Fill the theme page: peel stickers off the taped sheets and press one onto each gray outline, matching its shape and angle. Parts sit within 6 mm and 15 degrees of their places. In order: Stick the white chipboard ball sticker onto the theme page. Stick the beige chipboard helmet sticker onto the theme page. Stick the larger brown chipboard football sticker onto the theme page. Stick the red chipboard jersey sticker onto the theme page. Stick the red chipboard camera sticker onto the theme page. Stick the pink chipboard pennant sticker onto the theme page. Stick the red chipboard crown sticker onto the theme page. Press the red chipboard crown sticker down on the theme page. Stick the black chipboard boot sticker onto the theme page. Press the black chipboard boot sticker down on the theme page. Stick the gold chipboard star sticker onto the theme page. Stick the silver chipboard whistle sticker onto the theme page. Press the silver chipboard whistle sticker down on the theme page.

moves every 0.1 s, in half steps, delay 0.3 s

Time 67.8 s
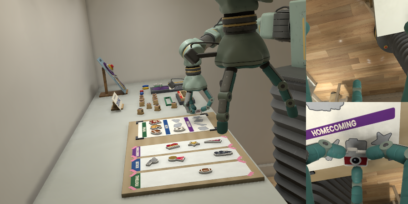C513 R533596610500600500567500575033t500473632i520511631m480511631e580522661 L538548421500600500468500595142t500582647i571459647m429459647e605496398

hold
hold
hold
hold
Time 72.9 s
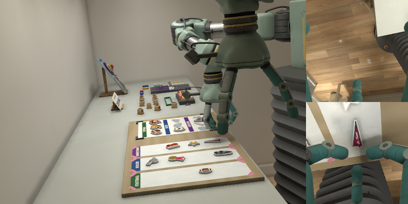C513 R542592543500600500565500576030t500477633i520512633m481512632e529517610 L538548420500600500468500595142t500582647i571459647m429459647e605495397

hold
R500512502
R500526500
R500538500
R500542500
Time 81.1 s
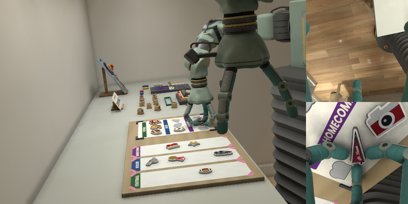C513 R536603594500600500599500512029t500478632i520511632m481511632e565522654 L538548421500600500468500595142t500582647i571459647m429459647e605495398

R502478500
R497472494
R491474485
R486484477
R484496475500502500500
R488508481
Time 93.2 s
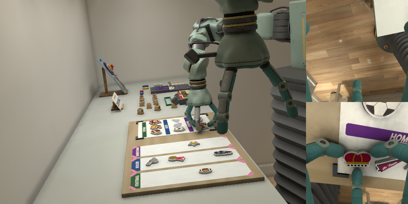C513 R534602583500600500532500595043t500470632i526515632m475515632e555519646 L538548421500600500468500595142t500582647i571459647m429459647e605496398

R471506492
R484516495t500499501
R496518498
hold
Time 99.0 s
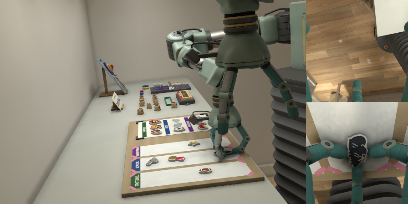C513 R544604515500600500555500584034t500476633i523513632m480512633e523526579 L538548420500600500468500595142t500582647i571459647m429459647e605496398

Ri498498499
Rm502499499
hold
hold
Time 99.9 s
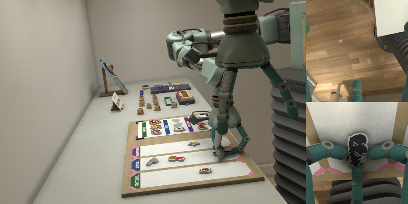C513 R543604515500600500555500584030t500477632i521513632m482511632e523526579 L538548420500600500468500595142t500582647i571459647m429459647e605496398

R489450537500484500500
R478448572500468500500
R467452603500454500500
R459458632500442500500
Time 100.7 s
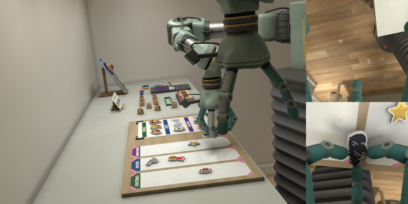C513 R538592531500600500532500595030t500476632i522512632m483510631e525515595 L538548420500600500468500595142t500582647i571459647m429459647e605496398

R451480655502428500500
R451484655502428500500t500504498
R451486655502428500500
R451490655500428500500
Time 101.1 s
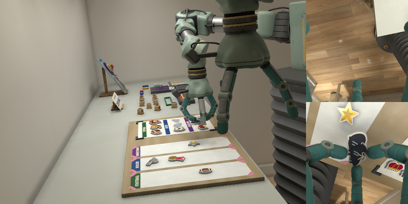C513 R531588553500600499499501600030t500476632i522512632m482510632e535509620 L538548420500600500468500595142t500582647i571459647m429459647e605496398

R451490653500428500500
R453494649500428500500e579530573
R458496638502434500500e565534557
R466502613502446502500
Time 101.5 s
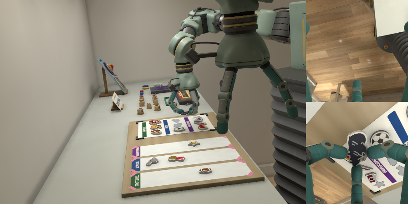C513 R522586580500600499458501591030t500476633i522512632m483510632e549509640 L538548421500600500468500595142t500582647i571459647m429459647e605496398

R475506584502460502500
R486514549502474502500
R494520525t500503498i498497498m499501501
hold
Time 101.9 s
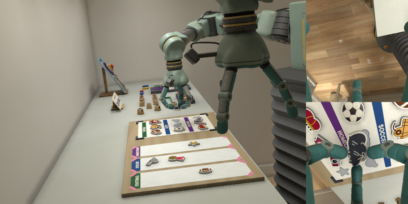C513 R515586601500600499430501572030t500476633i522512632m483510632e562514651 L538548421500600500468500595142t500582647i571459647m429459647e605496398

hold
R502500498i497497498m500499500
hold
hold
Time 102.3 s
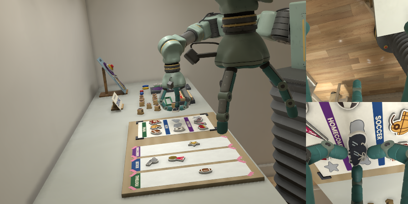C513 R513589606500600500424500565031t500476632i522512632m482511632e564515653 L538548421500600500468500595142t500582647i571459647m429459647e605496398

hold
hold
R502496498
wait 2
R504516498
R504538500
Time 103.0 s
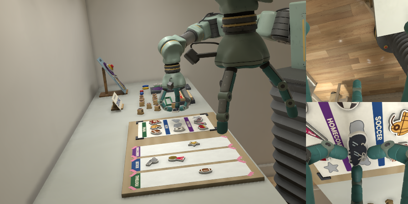C513 R513589605500600500424500565031t500476632i522513632m482510633e564515653 L538548421500600500468500595142t500582647i571459647m429459647e605496398

R504556500500498500500
R504562502
R504554500
R504544500
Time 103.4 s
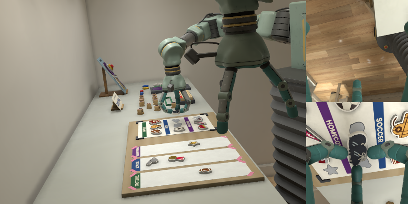C513 R514593605500600500424500565031t500476632i522513632m482510633e564516652 L538548421500600500468500595142t500582647i571459647m429459647e605496398

R502530500
R502520500
hold
hold
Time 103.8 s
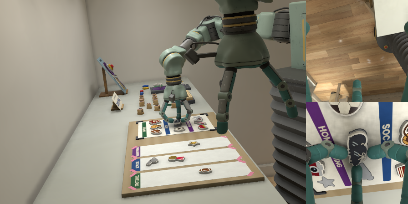C513 R514601605500600500424500565031t500476632i522513632m482510633e562518651 L538548421500600500468500595142t500582647i571459647m429459647e605496398

hold
hold
Rt500501499i499498499m500500499
Rt500500501i500499500m501500500
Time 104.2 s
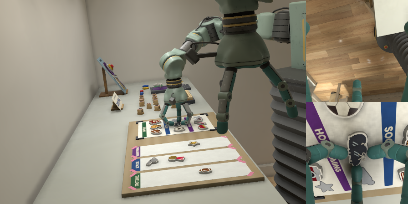C513 R514604605500600500424500565031t500476632i522513632m482510633e561519651 L538548421500600500468500595142t500582647i571459647m429459647e605496398

Rt500498500i501501500m499501500
Rt500497500i503502500m497501500
Rt500496500i504502500m496502500
Rt500496500i504502500m494503500
Ri501500500m495503500
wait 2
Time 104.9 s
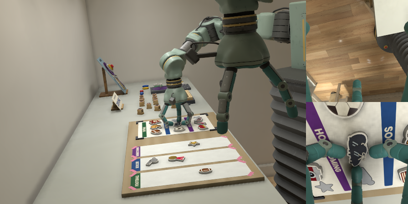C513 R514604605500600500424500565036t500473632i524514632m479512632e561519651 L538548421500600500468500595142t500582647i571459647m429459647e605496398

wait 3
R502490500
R502476500
R510470499
R524472500
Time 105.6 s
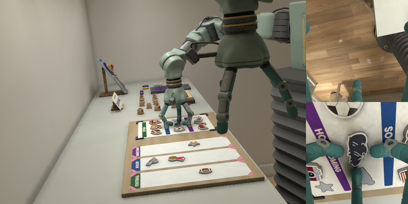C513 R514604605500600500424500565042t500471632i525514632m475514632e561519651 L538548421500600500468500595142t500582647i571459647m429459647e605496398

R534484501i500501501
R534496503
R526506502
R516516501
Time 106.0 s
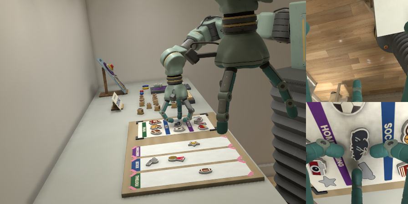C513 R515600605500600500424500565042t500471632i525514632m475514632e563518652 L538548421500600500468500595142t500582647i571459647m429459647e605496398

R510516499
hold
R504504500
hold
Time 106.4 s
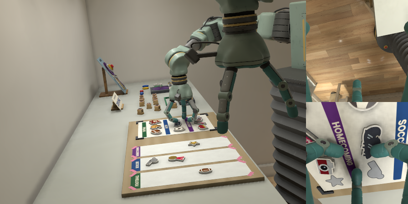C513 R519601606500600500424500565043t500471632i525515633m475514632e566519654 L538548421500600500468500595142t500582647i571459647m429459647e605496398

Ri502499501
hold
R504500502i502499502
R504488500
R504472498
R504458480i502499502
R504448455i500500501
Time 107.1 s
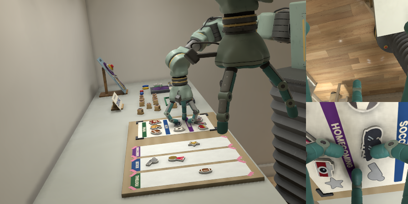C513 R519602606499600500424500565043t500471632i525515631m475514632e566520654 L538548421500600500468500595142t500582647i571459647m429459647e605496398

R507450415500502500500i499500499
R507456379
R509464347
R509470329500504500500
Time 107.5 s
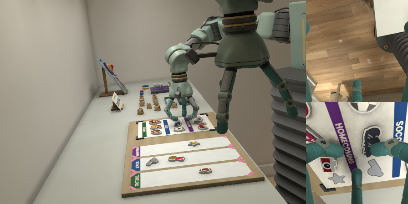C513 R519598604500600500424500565044t500471632i527514634m475514632e565518654 L538548421500600500468500595142t500582647i571459647m429459647e605496398

R510476320
R512480318498504500500
R513486324498504500500
R512492336
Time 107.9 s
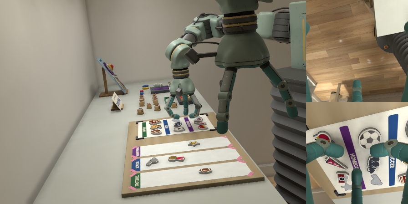C513 R520592583500600500425500566043t500471632i526514632m475514632e552514643 L538548421500600500468500595142t500582647i571459647m429459647e605496398

R510498365
R507506401500502500500
R505514441
R504522474
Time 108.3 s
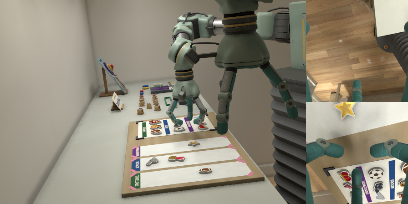C513 R521589555500600500426500567043t500471632i526514632m475514632e535512622 L538548420500600500468500595142t500582647i571459647m429459647e605496398

R501518492498500500500
R502510500
hold
hold
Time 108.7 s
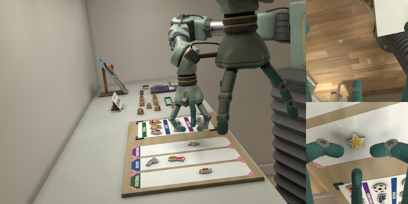C513 R522591542500600501427500568043t500471632i526514632m475514632e529514610 L538548420500600500468500595142t500582647i571459647m429459647e605496398

hold
hold
hold
R502498504
hold
